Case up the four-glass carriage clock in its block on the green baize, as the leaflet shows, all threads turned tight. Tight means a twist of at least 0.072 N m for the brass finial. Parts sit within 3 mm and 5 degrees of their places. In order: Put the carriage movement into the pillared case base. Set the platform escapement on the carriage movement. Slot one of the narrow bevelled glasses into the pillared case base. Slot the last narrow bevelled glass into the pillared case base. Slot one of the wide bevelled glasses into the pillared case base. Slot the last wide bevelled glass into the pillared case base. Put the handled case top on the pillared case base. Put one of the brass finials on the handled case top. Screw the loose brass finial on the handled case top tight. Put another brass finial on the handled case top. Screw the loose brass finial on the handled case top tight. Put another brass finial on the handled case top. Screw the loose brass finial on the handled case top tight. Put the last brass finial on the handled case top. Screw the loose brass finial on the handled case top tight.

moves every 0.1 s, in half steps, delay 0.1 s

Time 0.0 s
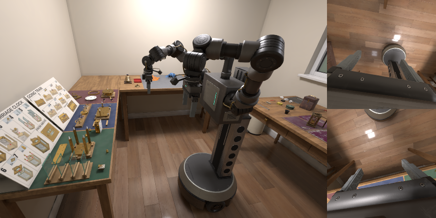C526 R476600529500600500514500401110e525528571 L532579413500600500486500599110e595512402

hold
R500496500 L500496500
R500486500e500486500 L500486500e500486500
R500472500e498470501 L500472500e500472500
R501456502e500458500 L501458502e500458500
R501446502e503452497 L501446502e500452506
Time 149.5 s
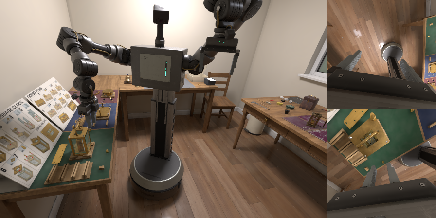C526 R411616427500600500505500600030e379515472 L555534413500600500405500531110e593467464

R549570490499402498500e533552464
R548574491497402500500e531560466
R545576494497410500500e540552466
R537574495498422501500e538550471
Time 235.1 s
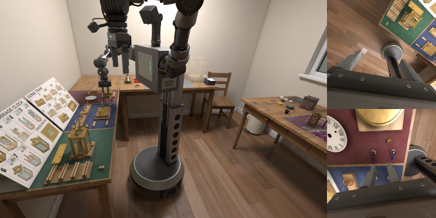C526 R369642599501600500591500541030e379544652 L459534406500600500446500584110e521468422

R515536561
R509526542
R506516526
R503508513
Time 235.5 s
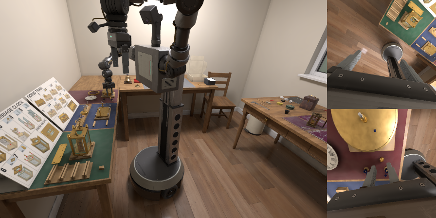C526 R373649613501600500591500541030e389548662 L459534407500600500446500584110e521468422

hold
hold
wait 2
R497514500
R496528498501502502500
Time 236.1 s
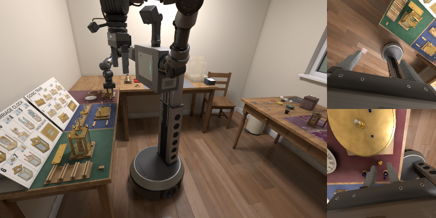C526 R373651614500600500591500541030e390548662 L459534406500600500446500584110e521468422

R496536498
R497534500
R500528500e496510495
R501518502
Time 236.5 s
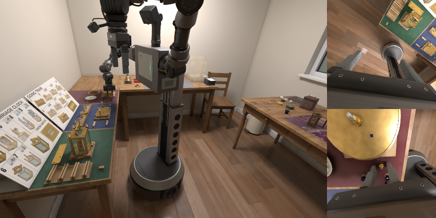C526 R372657614500600501592500540030e387549660 L459534406500600500446500584110e521468422

R501510502
R499502498498500501500
hold
hold
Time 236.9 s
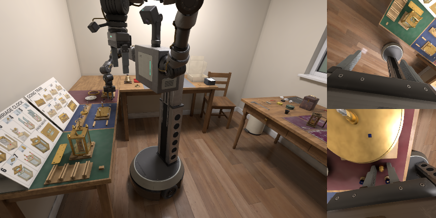C526 R372659614500600500592500540030e387550659 L459534406500600500446500584110e521468423

hold
R501500502500500500496
hold
hold
R500500500500500500496
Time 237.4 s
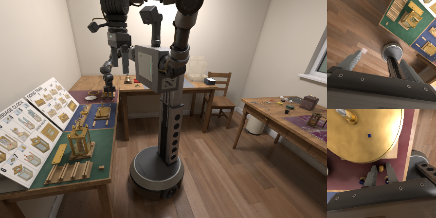C526 R372659614500600500592500540026e387550660 L459534406500600500446500584110e521468423

hold
R500500500500500500496
hold
R500500500500500500496
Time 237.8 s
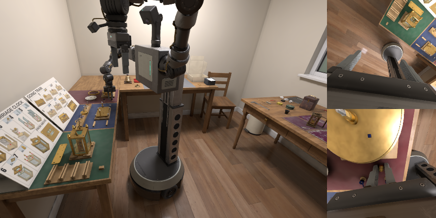C526 R372659614500600500592500540018e387550660 L459534406500600500446500584110e521468423

hold
R500500500500500500496
hold
hold
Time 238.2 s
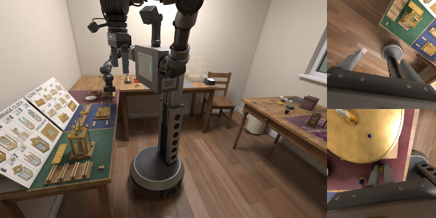C526 R372659614500600500592500540013e387550660 L459534406500600500446500584110e521468423

hold
R500498500500500500496
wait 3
R500476500
R500448500
R502418499
R502406499500496500500
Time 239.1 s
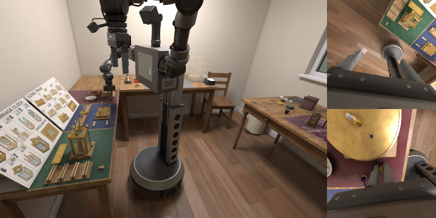C526 R372653614499600500592501540013e391549663 L459534406500600500446500584110e521468423

R499414493502482499500
R497436487502464499500
R493458477502438499500
R493474470502418499500
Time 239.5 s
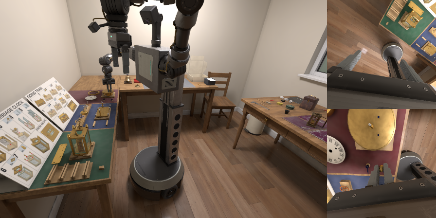C526 R372637613499600500584501555013e393547664 L460534406500600500446500584110e521468423

R492484465500406500500
R492488462500400500500
R492488462500398500500
R490488461500396500500
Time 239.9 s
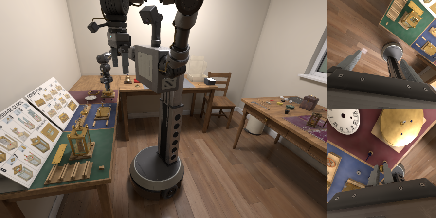C526 R370634607500600500542500591013e388547661 L459534406500600500446500584110e521468423

R490490464500396500500
R490490464500396500500e467490470
R492488462500396500500e470488468
R490488461498394501500e470490468
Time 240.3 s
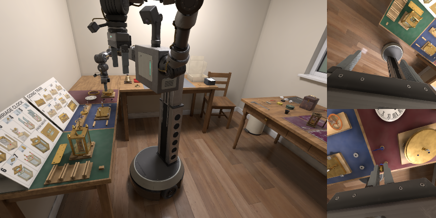C526 R369632599500600500472500596013e381546655 L459534406500600500446500584110e521468422

R492490462500396500500e471490469
R492488462500396500500e472490464
R492488462500396500500e472480464
R492488462500396500500
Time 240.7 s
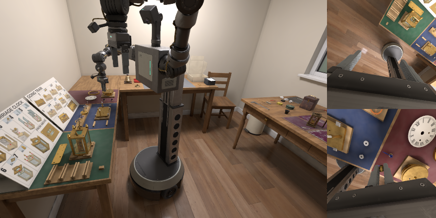C526 R367630592500600500416500554013e375543648 L459534406500600500446500584110e521468422

R492490465500400500500e476478468
R493490467500408500500e478480471
R492490472500420500500e482482476
R495492478500436500500e486488478
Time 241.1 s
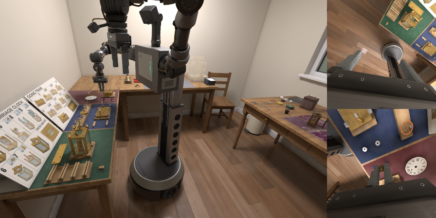C526 R365628585500600500401500489013e370539641 L459534406500600500446500584110e521468422

R497496484500454500500
R498498488500470500500
hold
hold
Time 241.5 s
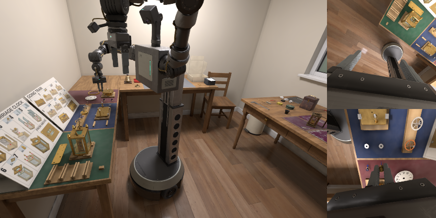C526 R364627581500600500410501456013e368538637 L459534406500600500446500584110e521468422

hold
hold
B500500507
R500498500500498500500 B500500521
R500498497 B500500536
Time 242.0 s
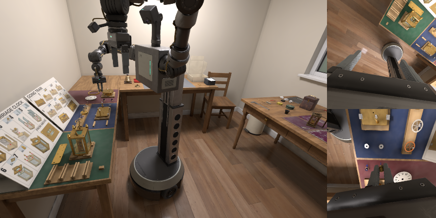C526 R364627580500600500411500454013e367538637 L460534406500600500446500584110e522467422

L505500496 B500500549
B500500559
R500500497 L506500498 B500500568
B500500571
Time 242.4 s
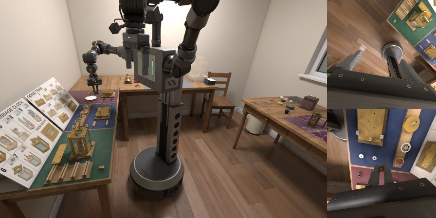C526 R360627561500600500419500441013e356538617 L479534402500600500435500576110e538467427

R500500500 B500500574
B500500572
B500500566
B500500558
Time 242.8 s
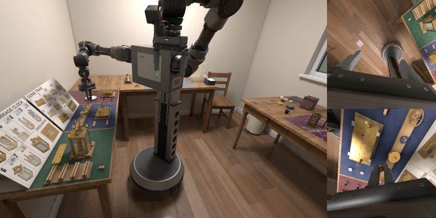C526 R359627527500600501436501423013e341538577 L514534402500600500418500558110e568468441

L498500501 B500500547
B500500535
R498500504 B500500520
L496500501
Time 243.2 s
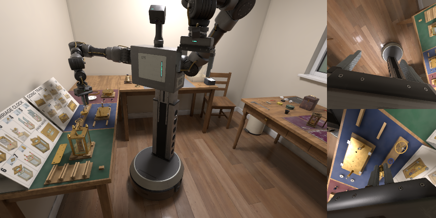C526 R362627510500600501445501416013e338538561 L531534405500600500412500548110e577468449

R498500504
L496498501
hold
hold
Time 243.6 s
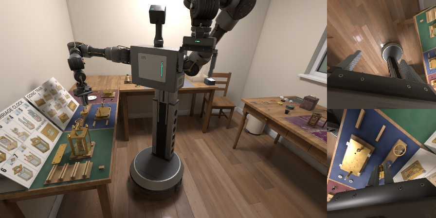C526 R362627509500600500447501415013e338538560 L532534405500600500411500546110e578468450

hold
R500476500e503482500
R502454499e504466502
R505442490500498500500e506454492
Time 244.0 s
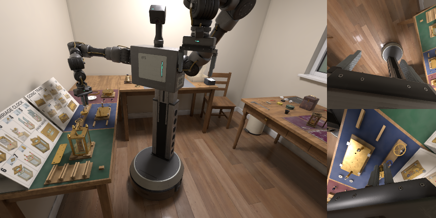C526 R362624509500600500447500415013e338535560 L532534405500600500411500547110e578467450

R512446474500494500500e506450474
R524458445500486500500e508452438
R535474421502482499500e512460406
R542484404502478499500e518468391
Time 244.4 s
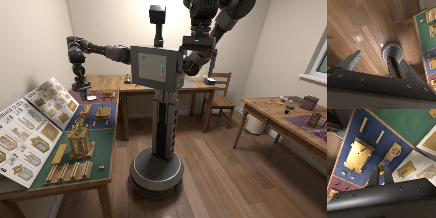C526 R366614502500600500452500412013e340525550 L532534405500600500411500547110e578467449

R546486396500476500500e527474383
R547484395498474501500e534478385
R546484396499476498500e539478394
R546484396499476498500
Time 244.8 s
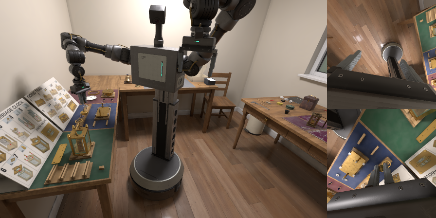C526 R373612484500600501465501406013e344522532 L532534405500600500411500547110e578467450

R546484396499476498500
R547486395498476501500
R547486395498476501500
R546486396498476501500
